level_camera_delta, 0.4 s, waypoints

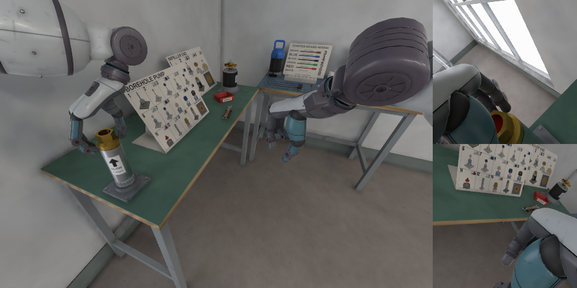R 158 282 354, -1 100 -1, -36 0 93, 16, tips 21 33 153, 23 84 155, 9 54 93. L -311 296 416, 0 100 0, 64 0 77, 60, tips 20 -17 153, 34 -96 154, 8 -98 155. Base. Camera 493, 0 60 80, 100 0 0

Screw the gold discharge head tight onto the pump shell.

R500500500500500500499t500500500i500499500m500500500 L500501500500429499510t501504500i500493500m500494499 B500500500
